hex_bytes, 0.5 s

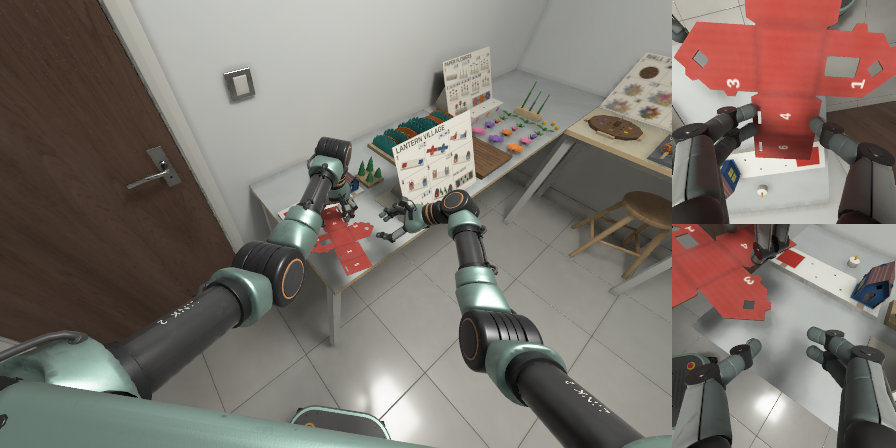R 146 619 510, -67 67 31, 31 -13 94, 50, tips 0 -34 146, 12 33 147, -12 33 146. L -6 592 510, 0 100 0, -92 0 -40, 56, tips 0 36 142, 12 -37 143, -12 -37 143. Base. Camera 750, 0 77 64, 100 0 0

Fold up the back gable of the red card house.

64E7B199380080080098B8008008008008008008008008007FF802A57800800800AD7800800800800800800800800800800800800
